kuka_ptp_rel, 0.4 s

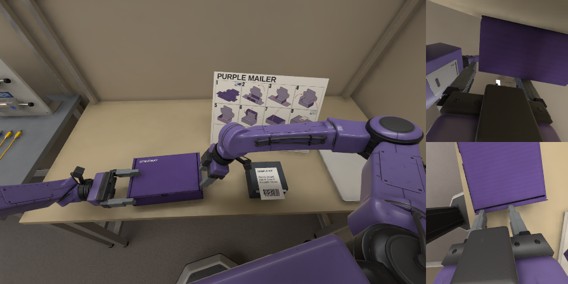R joints 83 54 83 125 -78 -66 10, 411 -73 83, 8 43 -90, 98 -20 -1, 50. L joints 102 40 21 87 67 -98 60, 433 158 91, -20 -98 0, 98 -20 0, 88. Torso joints 735. Base. Head -16 52. Camera 121 -21 644, 59 -17 -79, -27 -96 0

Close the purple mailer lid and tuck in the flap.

R: PTP_REL {A1 2.18, A2 -0.77, A3 1.18, A4 -0.53, A5 4.77, A6 -2.72, A7 -2.01}
R: GRIP(50.0)
L: PTP_REL {A1 8.41, A2 2.10, A3 -3.92, A4 7.12, A5 -0.19, A6 2.49, A7 -0.41}
L: GRIP(88.2)
SET_torso({t1 -1.0})
